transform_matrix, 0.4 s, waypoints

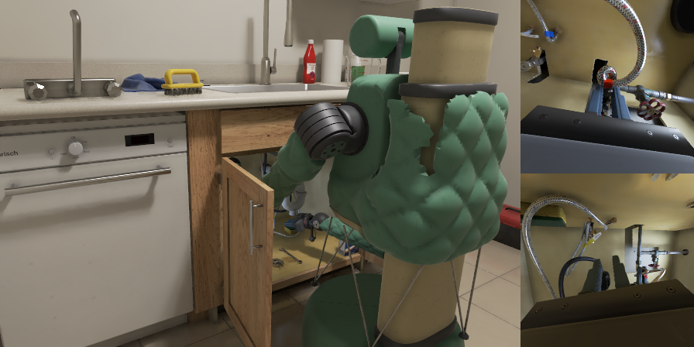R 723 -130 119, 92 24 -32, -32 93 -20, 20. L 928 90 197, 4 1 -100, 3 100 1, 16. Base. Camera -734 950 906, 82 -51 -28, -52 -85 1
right matrix: -0.249 -0.316 0.915 0.723 -0.282 0.928 0.244 -0.130 -0.926 -0.197 -0.321 0.119; gripper: 0.020
left matrix: -0.999 0.030 0.037 0.928 0.030 0.999 0.010 0.090 -0.037 0.012 -0.999 0.197; gripper: 0.016
base: 0.000 0.000 0.000

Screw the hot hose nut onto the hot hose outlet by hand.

right matrix: -0.250 -0.317 0.915 0.723 -0.282 0.928 0.244 -0.130 -0.926 -0.197 -0.321 0.119
left matrix: -0.999 0.012 0.030 0.928 0.021 0.947 0.321 0.087 -0.024 0.321 -0.947 0.197; gripper: 0.031
base: 0.000 0.000 0.002
